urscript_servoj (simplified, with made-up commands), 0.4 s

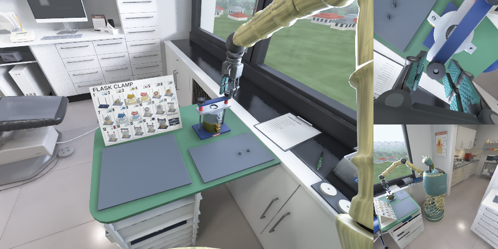R joints 136 14 11 81 -21 -58 63, 870 -283 230, 0 0 -100, 80 60 0, 44. Torso joints 540. Base. Head -5 40. Camera 135 -7 653, 76 -7 -64, -9 -100 0
servoj([2.3776, 0.2450, 0.1898, 1.4073, -0.3667, -1.0174, 1.0914])
rq_move(155)
set_torso([0.540])
set_base([0.000, 0.000, 0.0000])
set_head([-0.0907, 0.7001])

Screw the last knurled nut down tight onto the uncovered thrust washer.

servoj([2.3399, 0.3749, 0.3692, 1.4078, -0.5988, -1.0822, 0.3512])
set_base([0.000, 0.000, -0.0001])
set_head([-0.0927, 0.6997])
